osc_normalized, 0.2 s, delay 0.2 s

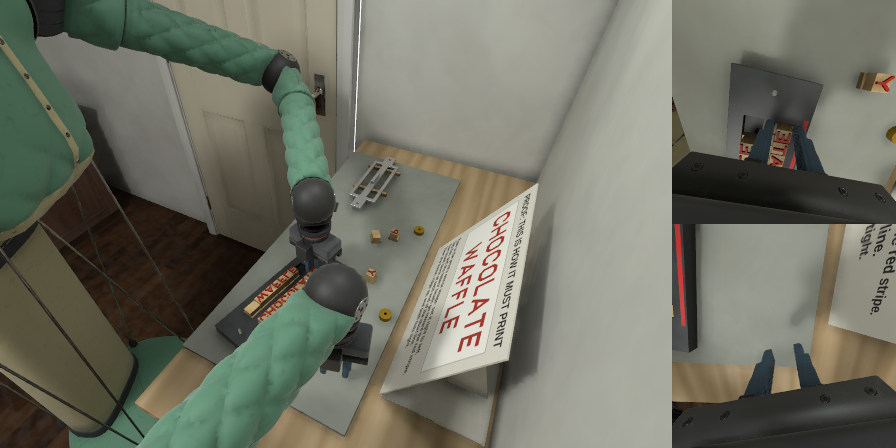R 684 -228 83, 0 1 -100, 99 -15 0, 28. L 629 21 46, 0 0 -100, 81 -59 0, 28. Base. Camera 697 -542 709, -3 74 -67, 100 5 1

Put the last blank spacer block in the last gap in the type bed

[0.000, 0.000, 0.000, 0.000, 0.000, 0.000, 0.49, 0.001, 0.000, 0.047, 0.000, 0.000, 0.000, -0.24, 0.000, 0.000, 0.000]
